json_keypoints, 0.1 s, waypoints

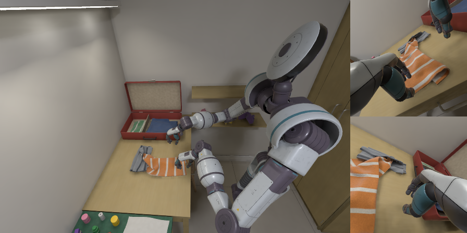R 602 -280 96, 0 0 -100, 94 -34 0, 34, tips 21 31 153, 30 85 155, 6 86 155. L 500 -61 65, 7 -1 -100, -100 0 -7, 33, tips 22 -31 153, 30 -85 154, 6 -85 154. Base. Camera 441 740 1056, 10 -82 -56, -99 -9 -6
{"right": {"points": [601.4, -280.0, 216.2, 576.7, -271.2, 96.1, 627.1, -289.5, 96.3], "thumb": [21.2, 31.1, 153.3], "index": [30.0, 84.7, 154.6], "middle": [6.1, 85.5, 154.6]}, "left": {"points": [491.1, -60.3, 184.4, 473.0, -61.1, 62.8, 526.0, -60.9, 66.5], "thumb": [21.6, -31.2, 152.7], "index": [29.7, -84.8, 154.5], "middle": [5.9, -84.7, 154.2]}, "base": [0.0, 0.0, 0.000]}

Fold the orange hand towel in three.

{"right": {"points": [600.5, -278.8, 216.2, 575.3, -270.3, 96.0, 626.9, -288.3, 96.3], "thumb": [21.2, 31.3, 153.2], "index": [30.1, 85.5, 154.7]}, "left": {"points": [491.1, -56.7, 144.4, 472.5, -57.1, 22.9, 525.9, -57.0, 26.5], "thumb": [21.7, -30.7, 152.6], "index": [29.7, -84.9, 154.3]}, "base": [0.3, 0.1, 0.000]}
